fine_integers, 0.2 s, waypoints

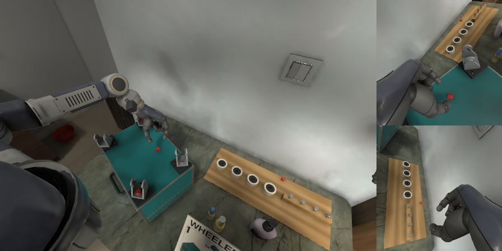R 431 -368 341, 0 0 -100, 71 70 0, 17, tips 15 25 125, 15 69 126, 6 43 75, -10 40 66, -22 39 60. L 431 279 245, -33 -13 -94, -72 68 16, 25, tips 15 -19 125, 15 -75 126, 6 -43 74, -10 -40 66, -22 -39 59. Base. Camera 107 29 740, 63 24 -74, 36 -93 0
43123,-36830,34053,12076,28973,45,1659,1487,2462,12452,1527,6914,12568,606,4327,7471,-994,4025,6631,-2164,3905,5995,43096,27905,24485,11307,-25419,-253,2520,1531,-1880,12465,1529,-7458,12552,611,-4342,7427,-964,-4023,6567,-2170,-3897,5946,0,0,0

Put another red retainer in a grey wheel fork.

43137,-36861,34028,12080,28979,54,1680,1543,2474,12425,1499,6950,12570,595,4323,7492,-1000,4098,6618,-2110,3891,6041,43287,27978,24114,8070,-25227,535,2565,1553,-1864,12451,1483,-7504,12511,653,-4357,7450,-965,-4026,6576,-2155,-3897,5954,-1,-1,-1
